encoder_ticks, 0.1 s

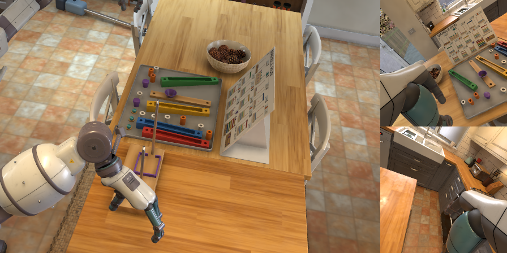R joints 142 66 -73 87 67 -98 43, 777 -553 288, 0 0 -100, 87 -50 0, 119, tips 21 -14 152, 30 130 154, 6 130 155. L joints 130 80 -52 102 87 -97 20, 631 531 297, 0 -1 -100, -100 3 0, 15, tips 22 -33 153, 23 -83 155, 8 -54 93. Torso joints 288. Base. Camera 816 -1385 1345, 6 75 -65, 99 3 12
3669,2794,1221,3036,2807,937,2542,119,21,-14,152,30,130,154,6,130,155,3532,2954,1455,3212,3039,948,2272,15,22,-33,153,23,-83,155,8,-54,93,288,0,0,2048

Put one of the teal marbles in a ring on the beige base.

3669,2793,1221,3035,2807,938,2542,119,21,-14,152,30,130,154,6,130,155,3500,2949,1456,3242,3073,989,2256,15,21,-33,153,23,-83,155,8,-54,92,288,0,0,2048
